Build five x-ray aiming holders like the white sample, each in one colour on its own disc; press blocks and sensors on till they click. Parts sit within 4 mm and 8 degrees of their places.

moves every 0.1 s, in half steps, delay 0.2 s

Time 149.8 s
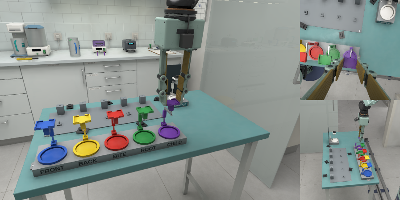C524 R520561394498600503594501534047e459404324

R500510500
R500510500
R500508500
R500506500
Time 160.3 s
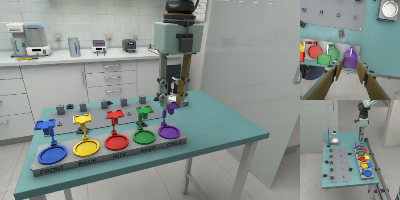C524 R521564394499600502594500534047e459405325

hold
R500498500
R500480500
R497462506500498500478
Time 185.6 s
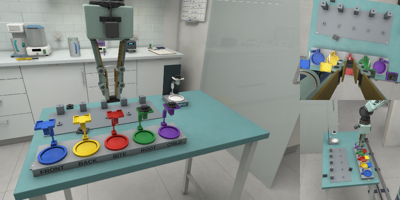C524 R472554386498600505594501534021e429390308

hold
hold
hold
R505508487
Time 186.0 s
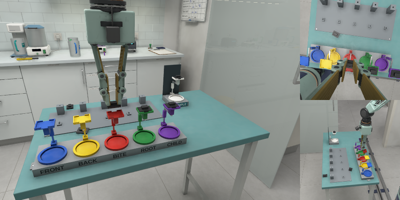C524 R473557383498600502594501534021e430390309

R507514478
R508516476
R507512480501498499500
R505508487
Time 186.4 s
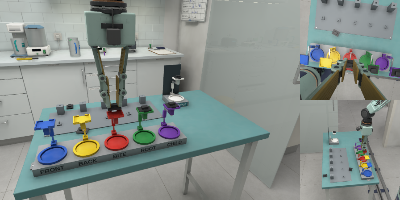C524 R474559381498600502594501534021e431390309

R502506493
R500508500
R500508503
R500510503
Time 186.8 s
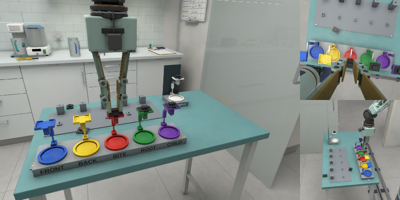C524 R475561378498600503594500535021e432390308

R501512501
R500512500
hold
hold
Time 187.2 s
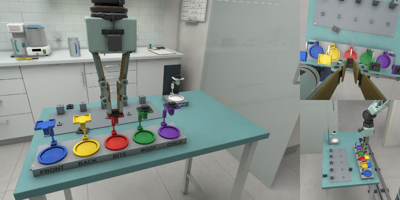C524 R475561378499600502594500535021e432390309

R499504501
R500500503
R500498503
R500500500
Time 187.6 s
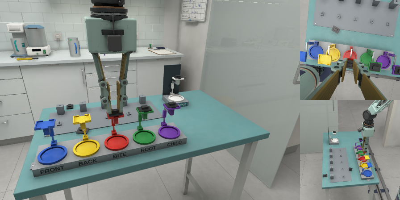C524 R475561379499600503594500535021e432390309

R500504500
R500506500
R500506500
R500508500
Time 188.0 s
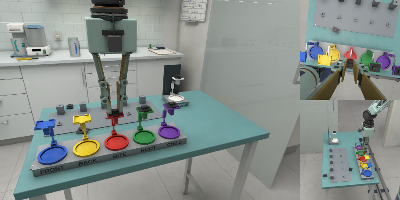C524 R475561379498600503594500535021e432390309

R500508500
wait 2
R500514500
R500522500
R500528500
R499532501
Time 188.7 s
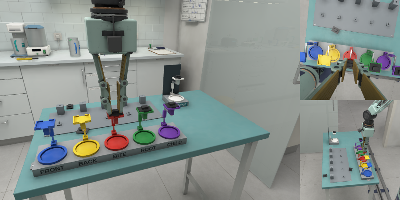C524 R475562379499600503594500535021e432390309

R499532501
R499530501
R500518500
R500504500
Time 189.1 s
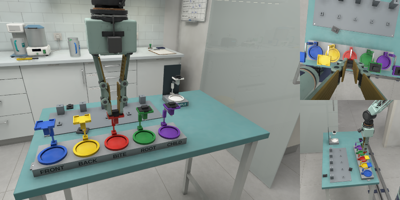C524 R475562379499600503594500535021e433391310

R499492501497502500500
R497484503
R498486504
R500494500
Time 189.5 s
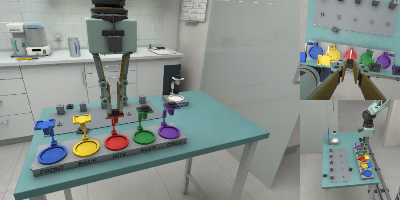C524 R475561379499600502594501534021e432391309

hold
hold
hold
R500508500
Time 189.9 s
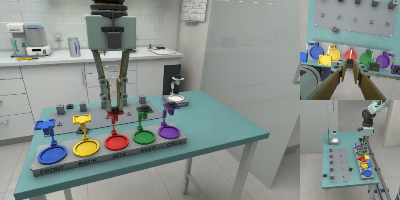C524 R475560379499600502594501534021e432390309

R499516501
R499514501
R500504500500500500510
R500502500500500500508
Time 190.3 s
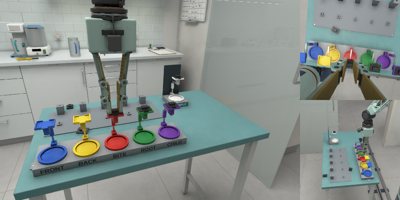C524 R475562379499600501594501534021e432391310

R500502500
hold
hold
hold
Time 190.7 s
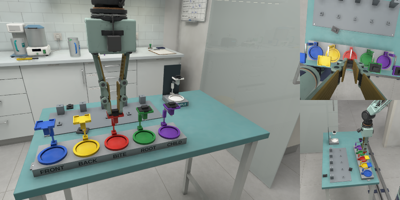C524 R475562379499600501594500534021e432391310

hold
hold
R500498500
R499484501
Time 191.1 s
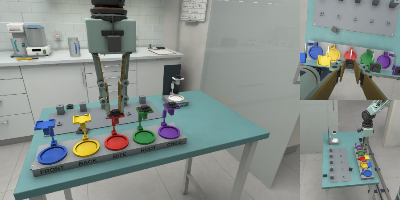C524 R475562379499600501594501534029e432391310

R493470504500500500507
R469472517501506501500
R446488536503512503500
R423512549504516504500
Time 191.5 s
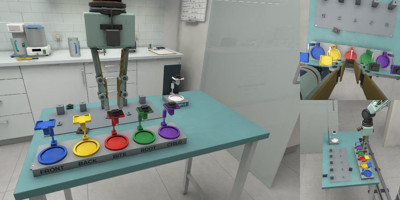C524 R474558380499600501594500533029e431390308

R413530553508520506500
R410542555510524508500
R413550553510524508500
R421564547510524508500
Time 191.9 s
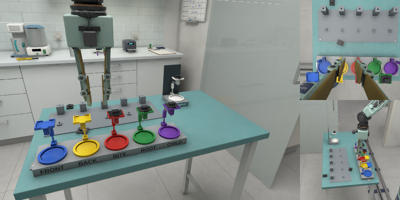C524 R457561390498600505598501520036e426390312

R433574539510524508500
R456574526510518508500
R475568514508512506500
R490550504
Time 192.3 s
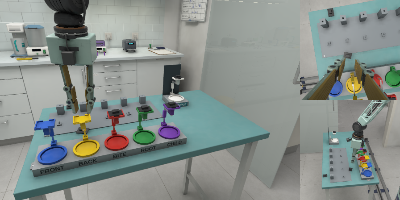C524 R441575399496599510600503503036e423394324

R497532503
R499514499
hold
hold
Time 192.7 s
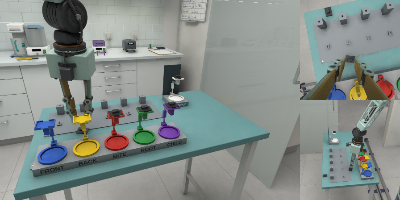C524 R439585400495599513600505499036e425399333

hold
R500516506
R498534507
R498546510499502499500
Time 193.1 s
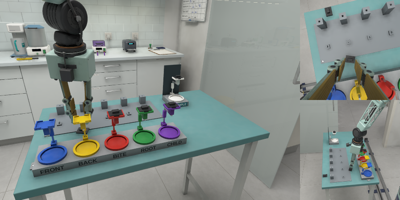C524 R439585400495599513600506499036e425399333

R497542506
R498530504
R499518501500500500477
R499508501
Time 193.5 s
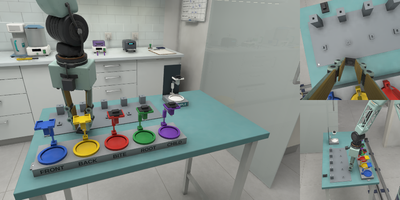C524 R439594402495599512600505498036e427403341

hold
R500502500
hold
hold
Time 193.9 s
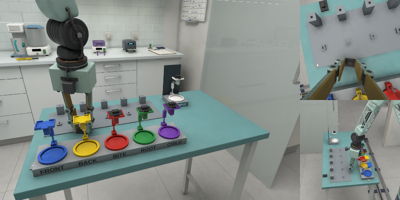C524 R439595402495599512600505498036e427405344

hold
hold
hold
R501484499
R501462499500498500500
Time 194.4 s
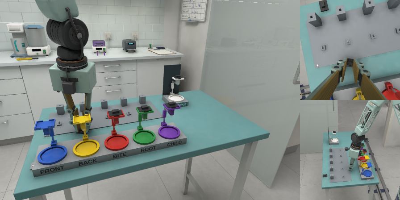C524 R439596402495599512600505498021e428405344

R505432490499490499500
R509414481496484498500
R516406464493480498500
R522412453492476497500
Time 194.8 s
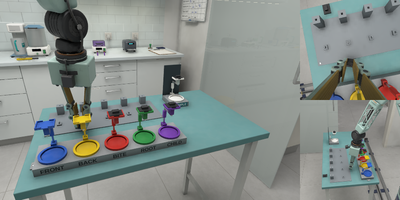C524 R439588402495599512600505502021e426401337

R528422442490476495500
R531430433490476495500
R531438431490478495500
R530444432492480494500
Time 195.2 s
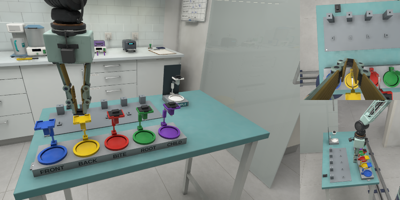C524 R443569392496600508598503518021e422391317

R527460440493484495500
R521478451493490495500
R516498470
R508508485
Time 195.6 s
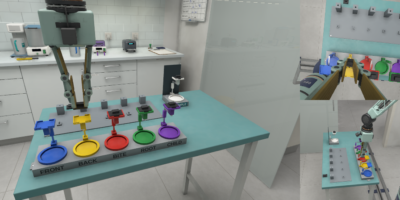C524 R449557378498600505595501532021e419386301

R503510494
hold
hold
hold
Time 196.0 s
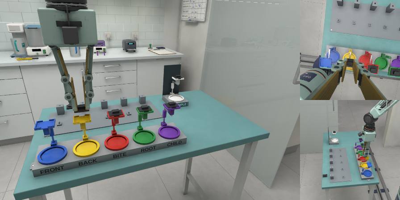C524 R452557374499600502594501534021e419386299

R503506492
R505512482
R505514479
R504512480500498500500
